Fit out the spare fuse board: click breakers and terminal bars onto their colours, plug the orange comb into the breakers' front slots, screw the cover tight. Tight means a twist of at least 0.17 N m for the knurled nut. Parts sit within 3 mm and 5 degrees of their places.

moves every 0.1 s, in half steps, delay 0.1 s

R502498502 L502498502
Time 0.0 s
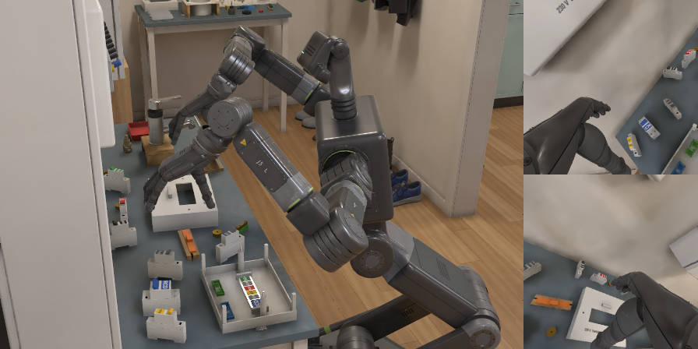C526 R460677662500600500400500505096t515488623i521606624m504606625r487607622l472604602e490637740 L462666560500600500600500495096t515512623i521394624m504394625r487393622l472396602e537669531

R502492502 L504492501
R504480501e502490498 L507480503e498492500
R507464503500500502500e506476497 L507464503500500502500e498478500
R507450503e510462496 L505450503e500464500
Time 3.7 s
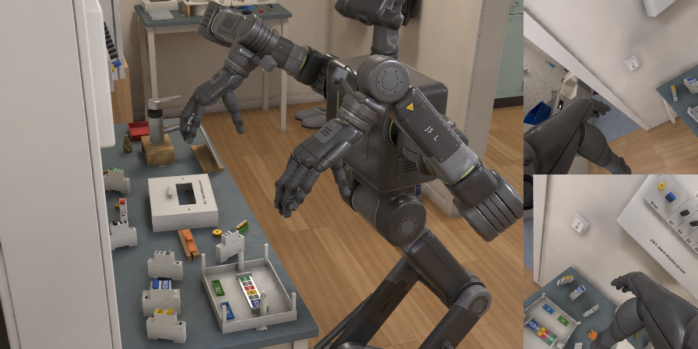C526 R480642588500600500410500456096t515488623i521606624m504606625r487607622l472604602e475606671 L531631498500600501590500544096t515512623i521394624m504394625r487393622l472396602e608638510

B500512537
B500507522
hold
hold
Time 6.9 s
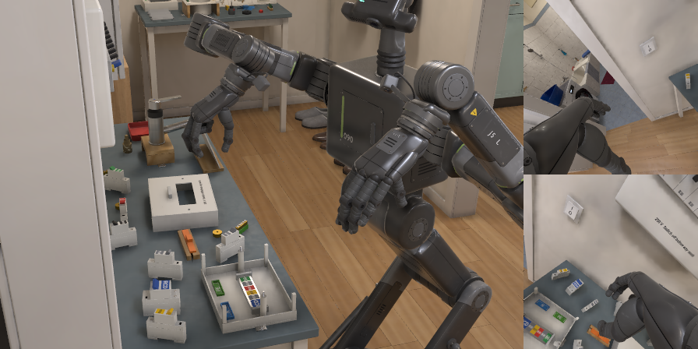C526 R471657606500600500405500469039t515518624i524571625m506574625r490540566l479539560e466615688 L546631492500600500586500552096t515512623i521394624m504394625r487393622l472396602e620638510

R439554614502524500500t500509500i500495500m500495500
R439554614502524500500t500503500i500497500m500495500
R438554612500524500500t500503500
R440554612500522500500t500504499i500498499m500497499l500500499e527544607
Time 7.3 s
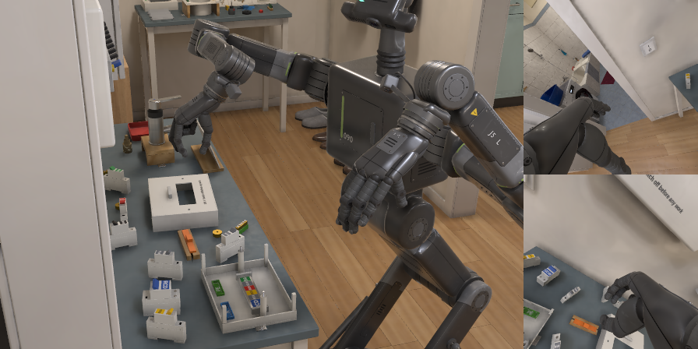C526 R459668629500600500401500485026t515525624i524566625m506567625r490540566l479539560e468626711 L546631492500600500585500552096t515512623i521394624m504394625r487393622l472396602e620638510

R439554614500524500500t501517496i499492498m500492497r500501498l500500498e536540603
R438552612500524502500t500502500i500499500m500499500r500501500l500500499
R440552612500524502500t501509498i499495499m500495499r500501498l500500499
R440554612502524500500t499493502i500504501m500504502r500500501l500500501
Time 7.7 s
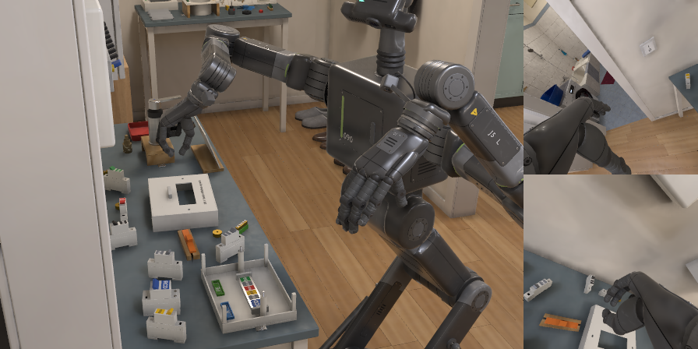C526 R446679652500600499400500501014t515533623i523562625m506563624r490541565l478539559e476634731 L546631492500600500585500552096t515512623i521394624m504394625r487393622l472396602e620638510

R440554610502524500500
R438554612500524500500i501504501
R438554612500524502500
R438554612500524502500
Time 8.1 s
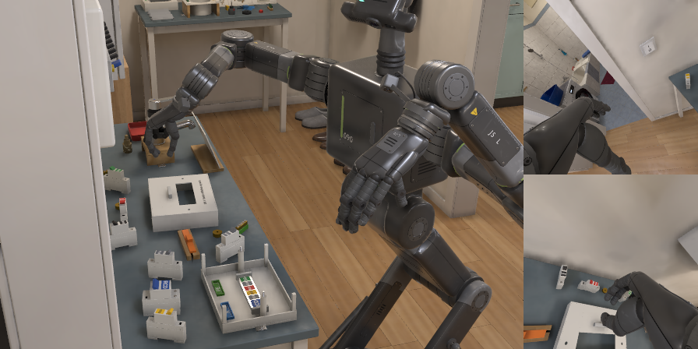C526 R436689672501600500401501516021t515529624i524565625m506565626r490540566l478539560e484640742 L546631492500600500585500552096t515512623i521394624m504394625r487393622l472396602e620638510

R438554610500522500500
R438554612500524500500
R438554610500524502500
R440554610500524502500
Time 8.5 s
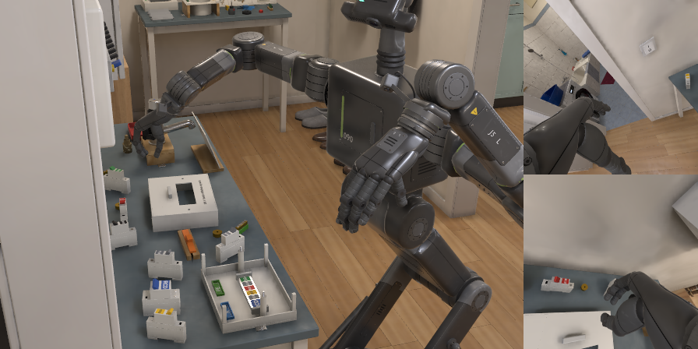C526 R422702697500600500406500534022t515529624i524565625m506565626r490540566l478539560e494644751 L546630492500600500585500552096t515512623i521394624m504394625r487393622l472396602e620638510

R440554610500524500500
R440552608500524500500
R438554608500524502500
R438554608500524502500
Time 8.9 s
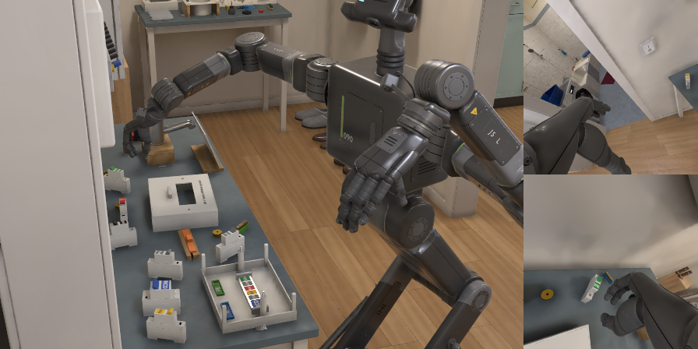C526 R409713720501600499413501549022t515529624i524565625m506565626r490540566l478539560e495645751 L546630492500600500585500552096t515512623i521394624m504394625r487393622l472396602e620638510

R431548595500524502500e461500472
R420542577500526502500
R408526544500526502500
R403520515502526500500
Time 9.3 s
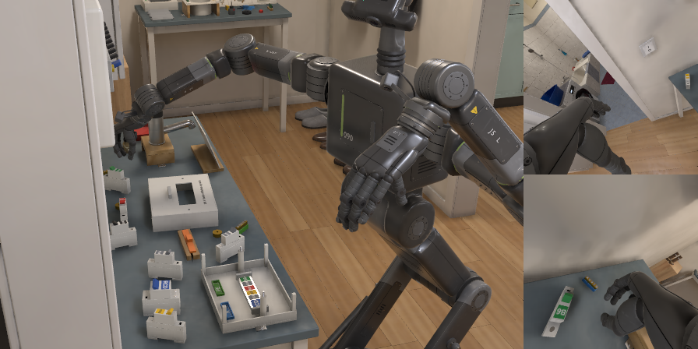C526 R394723737500600499423501564022t515529624i524565625m506565626r490540566l478539560e485646742 L546630492500600500585500552096t515512623i521394624m504394625r487393622l472396602e620638510

R409506489502524500500
R429500478502518502500
R456498481500512502500
R482498489
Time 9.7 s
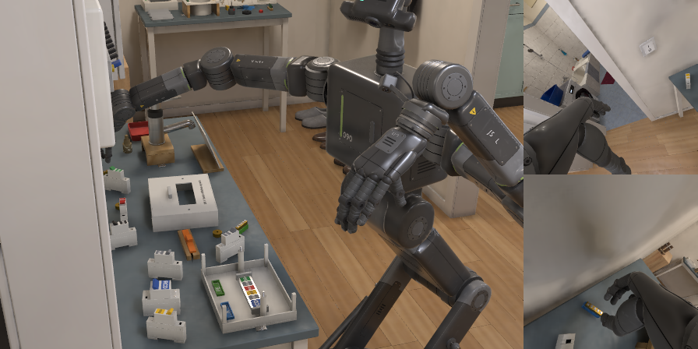C526 R379724735500600500432500574022t515529624i524565625m506565626r490540566l478539560e472651724 L546631492500600500585500552096t515512623i521394624m504394625r487393622l472396602e620638510

R497496496
hold
hold
hold
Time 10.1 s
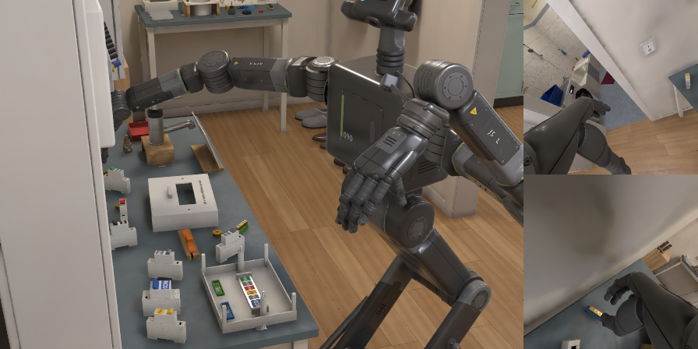C526 R379724735500600500433500574022t515529624i524565625m506565626r490540566l478539560e471651723 L546631492500600500585500552096t515512623i521394624m504394625r487393622l472396602e620638510

hold
R502496498
hold
hold
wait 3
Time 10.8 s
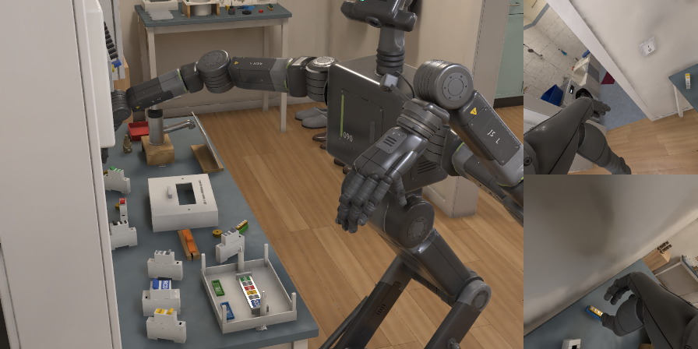C526 R379723734500600500433500574022t515529624i524565625m506565626r490540566l478539560e471651723 L546631492500600500585500552096t515512623i521394624m504394625r487393622l472396602e620638510

hold
R502518502
R504540501500502500500
R504552501
R502546500500504500500
R502536502
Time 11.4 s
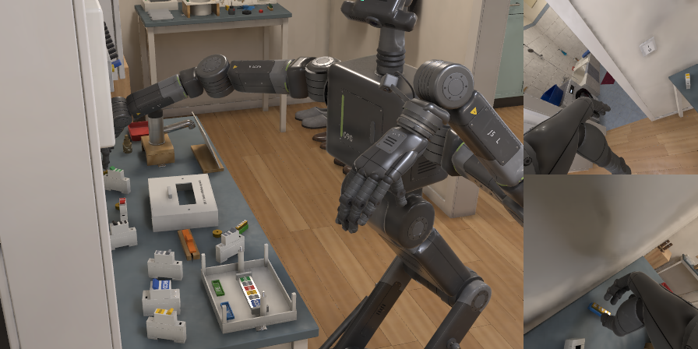C526 R379730734500600500433500574022t515529624i524565625m506565626r490540566l478539560e470654721 L546631492500600500585500552096t515512623i521394624m504394625r487393622l472396602e620638510

R502526500
R502512500
R500504500
R500498500
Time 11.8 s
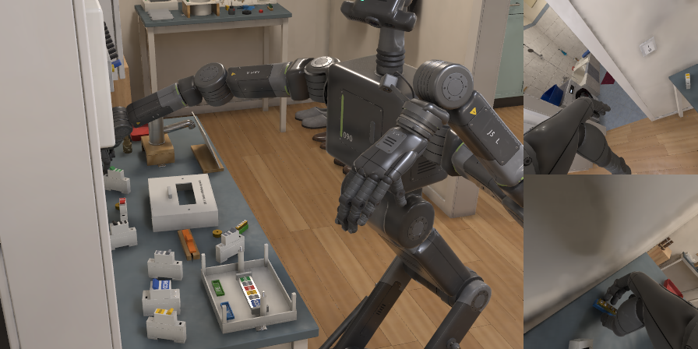C526 R380736735500600500434500575022t515529624i524565625m506565626r490540566l478539560e470659717 L546631492500600500585500552096t515512623i521394624m504394625r487393622l472396602e620638510

Rt500503500i500498500m500497500
Rt500506500i500495500m500494500
hold
Rt500505500i500495500m500494500
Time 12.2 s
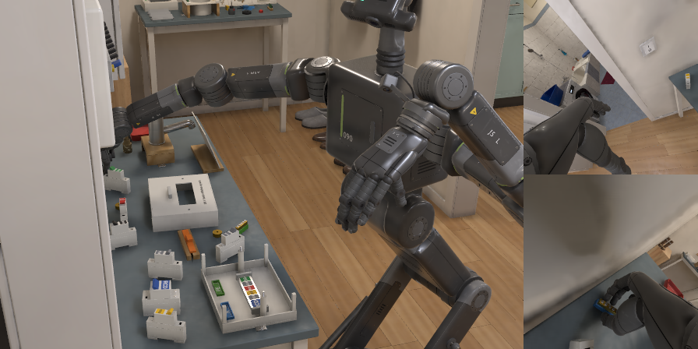C526 R379736735500600500434500575015t515532624i524562625m506562626r490540566l478539560e470659717 L546631492500600500585500552096t515512623i521394624m504394625r487393622l472396602e620638510

Rt500502500m500498500
Rt501507498i499496499m500496498r500500499l501500499
Rt502517494i498492497m500492496r500500497l501500497
Rt503526488i498488495m499488493
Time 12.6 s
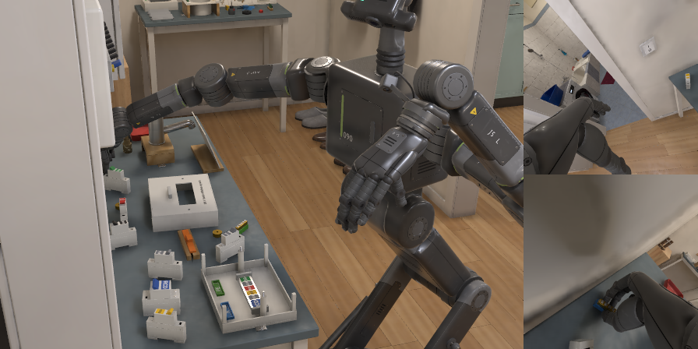C526 R379736735500600500434500575009t515535624i524559625m506558626r490540566l478539560e470659717 L546631492500600500585500552096t515512623i521394624m504394625r487393622l472396602e620638510

R502494500t502521491i498490496m499490495r500500497
R502482500t502519493r500500497l501500497
R500466500t502519493i498489496m500490496
R500460502t502520492r500500497
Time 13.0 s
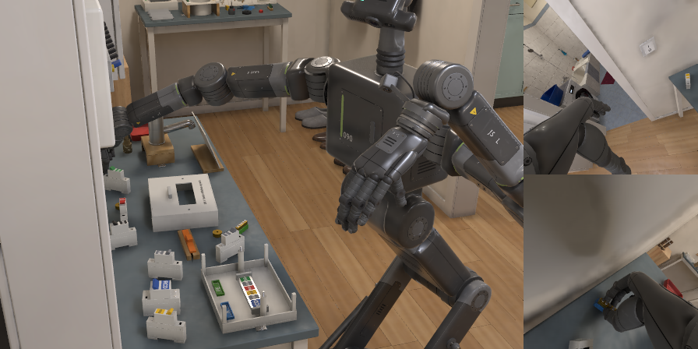C526 R380735735500600500434500575004t515538623i523558625m505557624r490540562l479539556e470658718 L546631492500600500585500552096t515512623i521394624m504394625r487393622l472396602e620638510

R502464500t502521491m500489495r500500497l500500498
R502478502t503523490i498487495m500488494
hold
Ri497488495r500501498l500501498
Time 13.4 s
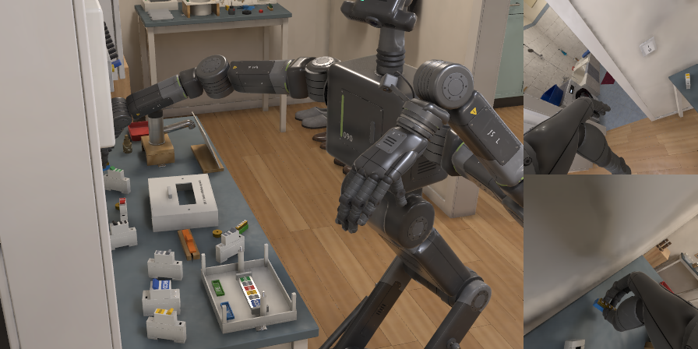C526 R379729735500600500434500575004t515538624i524557625m506557625r490540559l479539553e471654721 L546631492500600500585500552096t515512623i521394624m504394625r487393622l472396602e620638510

hold
hold
R501468494500498500500
R503442481500496500500r499501499l500501499
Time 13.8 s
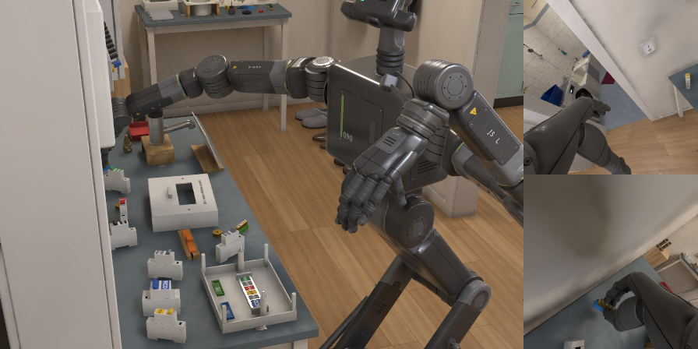C526 R379729735500600500434500575003t514538624i523557625m507556625r490541557l479540552e471653722 L546631492500600500585500552096t515512623i521394624m504394625r487393622l472396602e620638510

R503430449500492502500
R507444412500486502500e502458510
R508462381500480502500r500502499l500501500e493472495
R508482371500478500500e491482481
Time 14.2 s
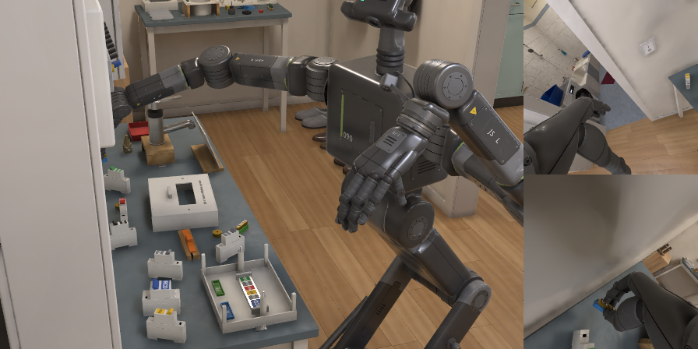C526 R380717722499600500429499570003t514538624i523557625m507556625r490542556l478541551e471645725 L546631492500600500585500552096t515512623i521394624m504394625r487393622l472396602e620638510

R507492367500476500500
R508496369500478500500
R507494367500478502500
R506492361498476502500
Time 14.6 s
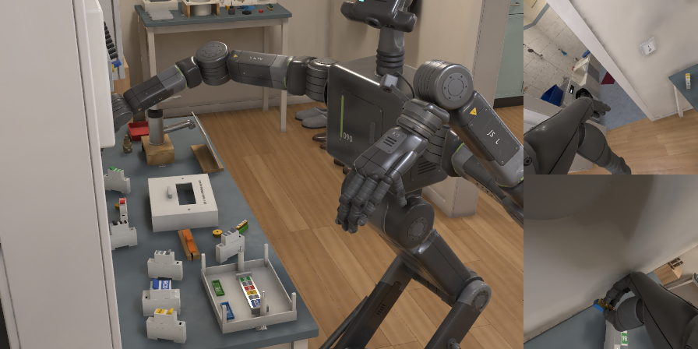C526 R382716697499600501420498559003t514538624i522557625m507556625r490543556l478542551e469644719 L546631492500600500586500552096t515512623i521394624m504394625r487393622l472396602e620638510

R503490351500472500500
R499492342502470498500
R502492333504466497500
R490506492502500498500t504525489 B500500500
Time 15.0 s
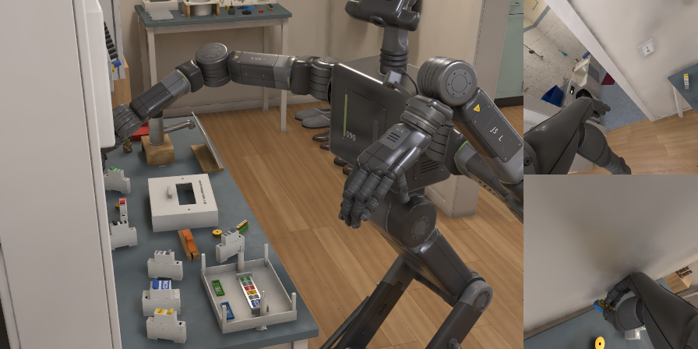C526 R388715676494600499414495550003t514537624i520555624m507555624r490543556l478542551e466644712 L547630494500600500586501551096t515512623i521394624m504394625r487393622l472396602e619638510

hold
L491502495
hold
hold
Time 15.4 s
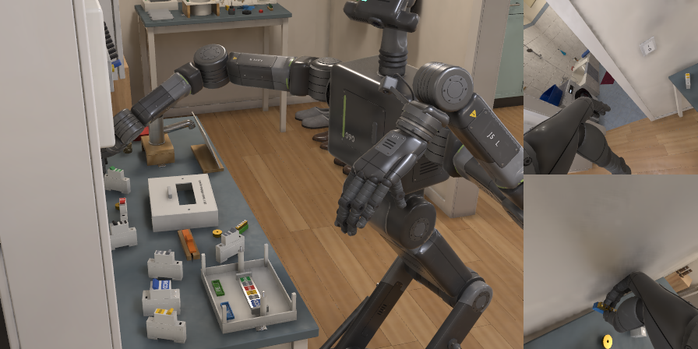C526 R387716678492600498416494553003t512536624i521553624m507555624r490543556l478542551e467645715 L546631492500600501586500552096t515512623i521394624m504394625r487393622l472396602e620638510

R512492498503494491500
R538486499504492489500
R569480502504492485500
R585472501504492485500
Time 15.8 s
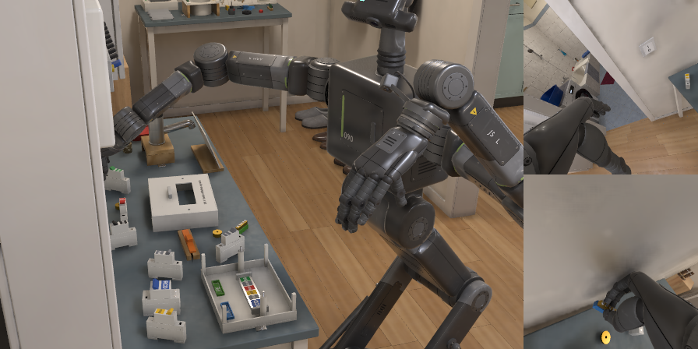C526 R392715677496600500413497550003t514537624i522555624m507555624r490543556l478542551e470643721 L545631492500600500586500552096t515512623i521394624m504394625r487393622l472396602e620638510

R586458479502490489500
R577452452501486496500
R573464420500482498500e497480492
R576484402500478500500e487484474
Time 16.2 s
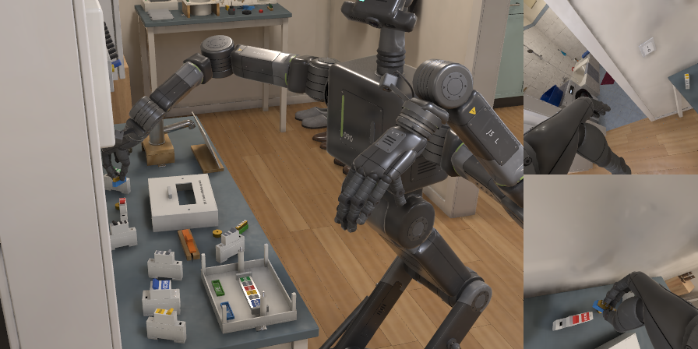C526 R409707672501600501410501543003t514537624i522555624m507555624r490543556l478542551e472639725 L546630492500600500586500551096t515512623i521394624m504394625r487393622l472396602e620638510

R579496391502476500500
R581500391502476502500
R579500393500478502500
R581498393498476502500t503525490i499489496
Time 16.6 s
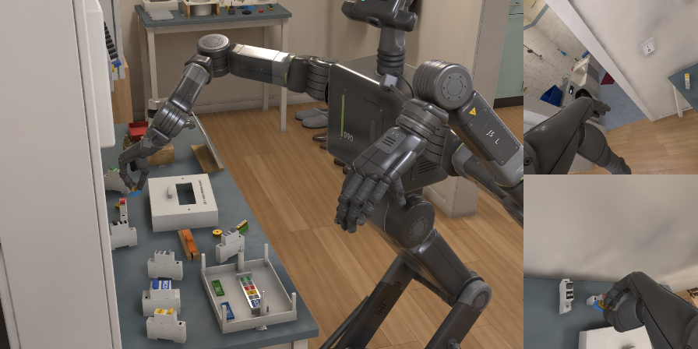C526 R424706650500600502404500527003t514537624i522555624m507555624r490543556l478542551e467638715 L546631492500600500586500551096t515512623i521394624m504394625r487393622l472396602e620638510

R579498393500476500500e477494425
R579500395500478500500e479492414
R577498393500478500500
R579498393500476502500
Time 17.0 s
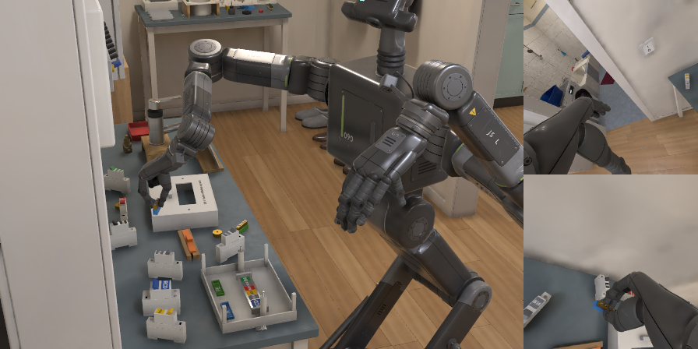C526 R438706630499600502401499514003t514537624i523555624m507556624r490543556l478542551e464637702 L546631492500600500586500551096t515512623i521394624m504394625r487393622l472396602e620638510

R579498393500476502500
R579498395500478502500
R579498395500476502500
R578500397500476502500
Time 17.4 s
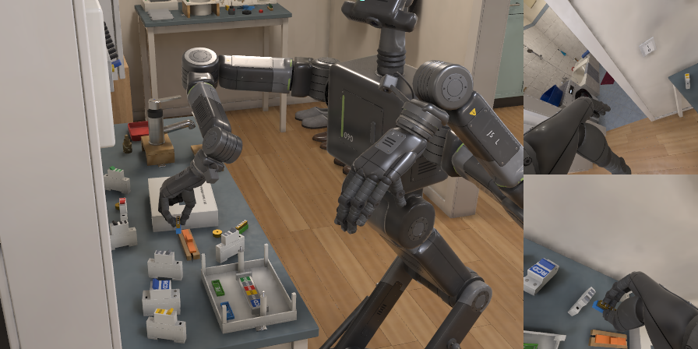C526 R456706605497600503400497495003t514537624i523554624m507556624r490543556l478542551e463638676 L546631492500600500586500551096t515512623i521394624m504394625r487393622l472396602e620638510

R577498395500476500500
R579498395500478500500
R576506400500478502500
R573520406500478502500
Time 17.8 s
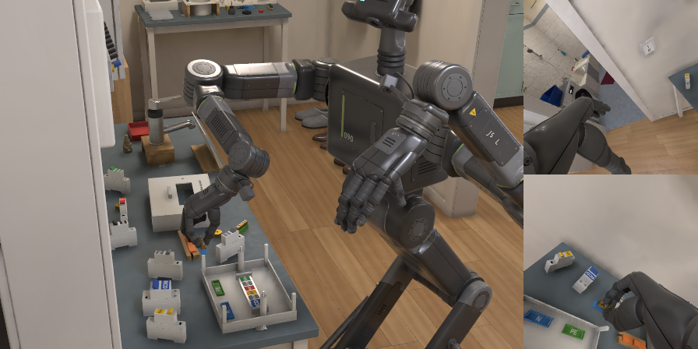C526 R472706583496600503402496479003t514537624i523554624m507556624r490543556l478542551e468639655 L546631492500600500586500551096t515512623i521394624m504394625r487393622l472396602e620638510

R556544425500484502500
R537564453500490500500
R519580479500494500500
R507584493
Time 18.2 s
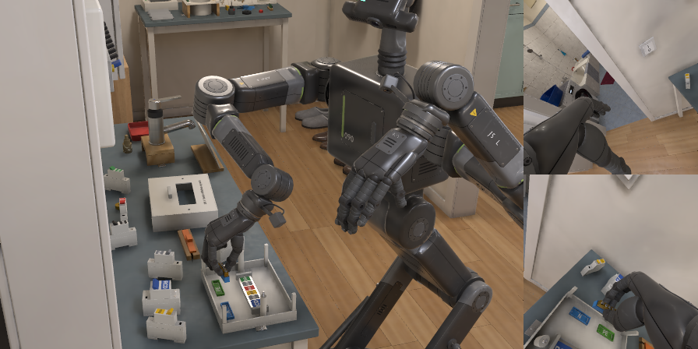C526 R482717569495600504405496469003t514537624i523554624m507556624r490543556l478542551e474647642 L546631492500600500586500551096t515512623i521394624m504394625r487393622l472396602e620638510

R502572502
R500554502
R500528502
R501510504
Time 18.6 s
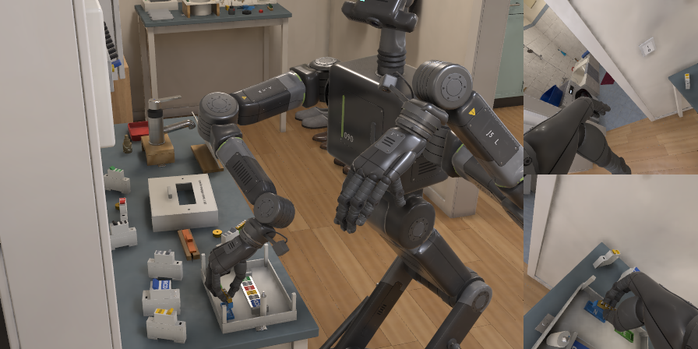C526 R483731569494600504405496468003t514537624i523554624m507556624r490543556l478542551e476654641 L546631492500600500586500551096t515512623i521394624m504394625r487393622l472396602e620638510

Ri497489495
hold
hold
hold
